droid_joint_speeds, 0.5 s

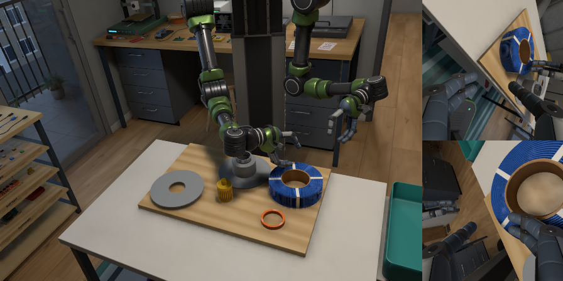R joints -21 31 65 -97 105 -102, 515 163 928, -25 65 -72, 59 -49 -64, 50, tips 0 -34 145, 12 33 146, -12 33 146. L joints 55 -13 120 87 -107 91, 396 321 929, 56 -42 -72, 31 -70 65, 49, tips 0 34 145, 12 -32 147, -12 -32 147. Torso joints 605. Base. Camera 1507 162 1681, -80 -23 -56, -20 97 -12

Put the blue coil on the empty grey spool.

[0.00, -0.01, 0.01, 0.00, 0.00, 0.00, 0.60, 0.000, 0.000, 0.000, 0.000, 0.000, 0.000, 0.000, 0.000, 0.000, 0.00, -0.01, 0.01, 0.00, 0.00, 0.00, 0.61, 0.000, 0.000, 0.000, 0.000, 0.000, 0.000, 0.000, 0.000, 0.000, 0.000, 0.081, 0.151, -0.493]
